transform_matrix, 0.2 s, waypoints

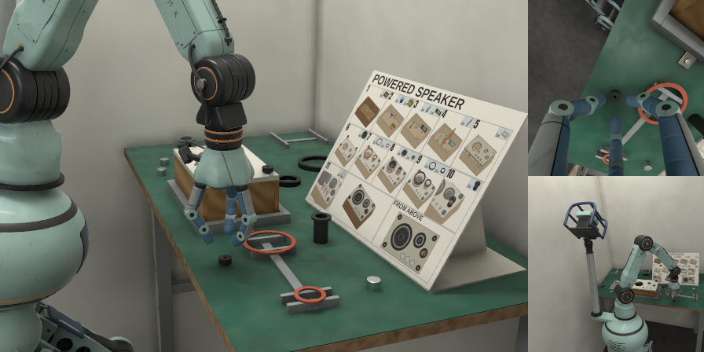R 244 -316 56, 0 1 -100, 100 -2 0, 36, tips 0 -26 147, 22 13 147, -22 13 146. Base. Camera -30 -1246 481, 33 89 -32, 94 -34 0
matrix: 0.025 1.000 -0.003 0.244 1.000 -0.025 0.012 -0.316 0.012 -0.003 -1.000 0.056; gripper: 0.036; thumb: 0.000 -0.026 0.147; index: 0.022 0.013 0.147; middle: -0.022 0.013 0.146
base: 0.000 0.000 0.000

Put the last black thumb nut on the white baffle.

matrix: 0.008 1.000 -0.003 0.244 1.000 -0.008 0.006 -0.315 0.006 -0.003 -1.000 0.049; index: 0.022 0.013 0.146; middle: -0.022 0.013 0.147
